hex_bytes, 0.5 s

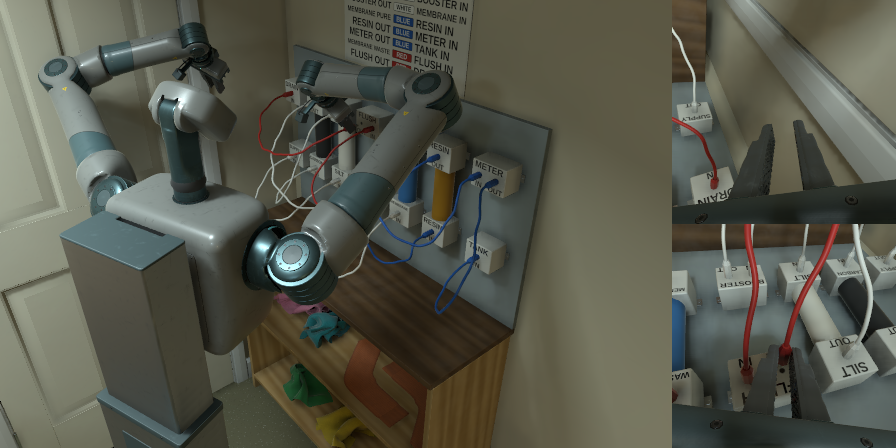R 23 604 1515, 32 71 62, -57 -38 73, 14. L -372 548 1714, 1 70 71, -85 -38 38, 24. Base. Camera 1042, -1 52 85, 100 2 0

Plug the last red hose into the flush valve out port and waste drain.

79582584C80A7DF7E8FF88028037FD800800800CFC800800800
